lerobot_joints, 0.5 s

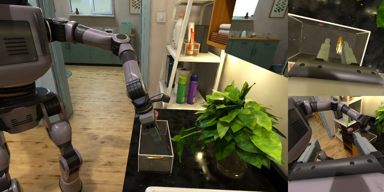R joints 52 22 -18 87 116 -96 133, 439 -92 441, -30 93 -21, 95 29 -5, 94. L joints 78 40 -104 68 -117 61 87, 584 371 101, 29 27 -92, 72 -70 2, 34. Torso joints 381. Camera 917 -22 508, -66 63 -42, 68 73 2
{"right_j1.pos": 52.4, "right_j2.pos": 21.5, "right_j3.pos": -18.0, "right_j4.pos": 86.9, "right_j5.pos": 115.9, "right_j6.pos": -95.9, "right_j7.pos": 133.2, "right_grip.pos": 100, "left_j1.pos": 77.5, "left_j2.pos": 40.0, "left_j3.pos": -103.7, "left_j4.pos": 68.0, "left_j5.pos": -116.5, "left_j6.pos": 61.2, "left_j7.pos": 87.0, "left_grip.pos": 36, "t1.pos": 380.8}

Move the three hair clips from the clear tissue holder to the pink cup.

{"right_j1.pos": 52.4, "right_j2.pos": 21.5, "right_j3.pos": -18.0, "right_j4.pos": 86.9, "right_j5.pos": 115.9, "right_j6.pos": -95.9, "right_j7.pos": 133.2, "right_grip.pos": 100, "left_j1.pos": 71.9, "left_j2.pos": 31.9, "left_j3.pos": -101.7, "left_j4.pos": 53.1, "left_j5.pos": -111.8, "left_j6.pos": 55.7, "left_j7.pos": 78.7, "left_grip.pos": 36, "t1.pos": 380.8}
